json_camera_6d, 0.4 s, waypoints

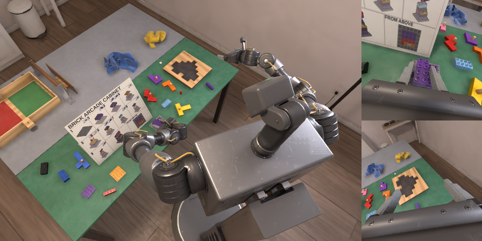R 274 -390 1393, -41 -35 84, 88 -40 26, 110. L -136 18 1419, -65 -20 74, 65 -66 39, 41. Base. Camera 1297, 3 -49 -87
{"right": {"position": [0.274, -0.390, 1.393], "rotation": [-0.249, -0.844, -0.475, 0.877, -0.404, 0.260], "gripper": 0.110}, "left": {"position": [-0.136, 0.018, 1.419], "rotation": [-0.409, -0.726, -0.553, 0.646, -0.658, 0.387], "gripper": 0.041}, "base": [0.000, 0.000, 0.000]}

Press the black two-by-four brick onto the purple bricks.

{"right": {"position": [0.274, -0.390, 1.393], "rotation": [-0.249, -0.844, -0.475, 0.877, -0.405, 0.259], "gripper": 0.110}, "left": {"position": [-0.246, 0.028, 1.317], "rotation": [-0.453, -0.686, -0.569, 0.560, -0.716, 0.418], "gripper": 0.041}, "base": [0.000, 0.000, 0.000]}
